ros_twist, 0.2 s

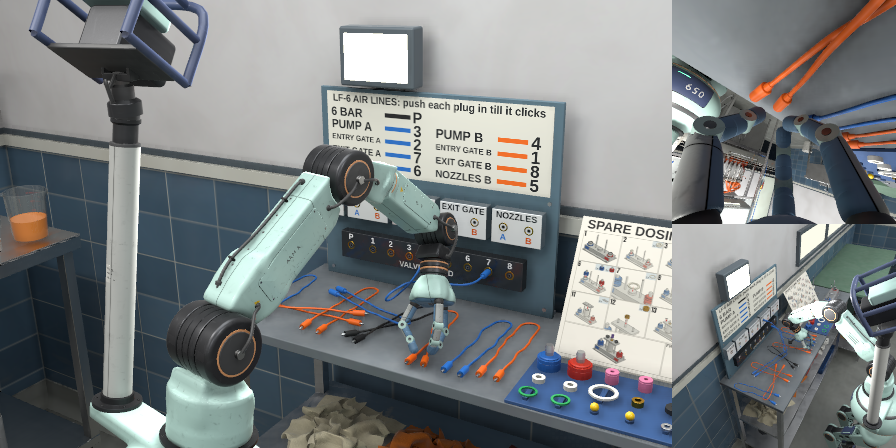R 443 -75 899, -48 -32 -82, 49 -87 5, 16, tips 0 -32 146, 6 3 146, -8 4 147. Base. Camera -728 -995 1677, 67 67 -32, 70 -71 -3

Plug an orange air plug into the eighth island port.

twist: {linear: {x: 0.008, y: -0.002, z: -0.049}, angular: {x: 0.00, y: 0.00, z: -0.11}}
gripper: {position: 0.015}
thumb: {thumb_x: 0.000, thumb_y: 0.000, thumb_z: 0.000}
index: {index_x: 0.000, index_y: 0.000, index_z: 0.000}
middle: {middle_x: 0.000, middle_y: 0.000, middle_z: 0.000}
cmd_vel: {linear: {x: 0.000, y: 0.000}, angular: {z: 0.00}}
